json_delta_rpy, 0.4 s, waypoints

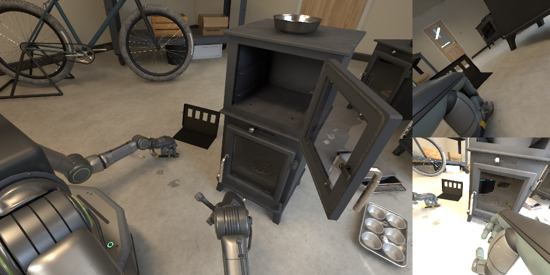R 459 -351 264, 0 43 -90, 100 0 0, 11, tips 21 35 128, 21 76 130, 8 52 89, -12 48 78, -26 46 71. L 804 179 23, 36 -10 -93, -90 24 -37, 0, tips 25 -52 95, 21 -57 148, 7 -52 89, -12 -48 78, -27 -46 71. Camera 55 -580 921, 66 46 -59, 59 -81 3

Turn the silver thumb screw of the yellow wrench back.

{"right": {"position": {"x": 0.0, "y": 0.0, "z": -0.1}, "thumb": {"thumb_x": 0.0, "thumb_y": 0.3, "thumb_z": 0.1}, "index": {"index_x": 0.0, "index_y": -0.3, "index_z": 0.0}, "middle": {"middle_x": 0.0, "middle_y": 0.2, "middle_z": 0.1}, "ring": {"ring_x": 0.0, "ring_y": -0.5, "ring_z": -0.6}, "little": {"little_x": 0.3, "little_y": 0.0, "little_z": -0.1}}, "left": {"position": {"x": -5.7, "y": 6.0, "z": -1.0}, "rotation": {"roll": 0.0, "pitch": 0.1, "yaw": 0.0}, "thumb": {"thumb_x": -0.6, "thumb_y": 0.2, "thumb_z": 0.2}, "index": {"index_x": 0.0, "index_y": 1.0, "index_z": 0.0}, "middle": {"middle_x": 0.0, "middle_y": 0.2, "middle_z": 0.2}, "ring": {"ring_x": 0.0, "ring_y": 0.0, "ring_z": -0.1}, "little": {"little_x": 0.0, "little_y": 0.5, "little_z": 0.0}}}
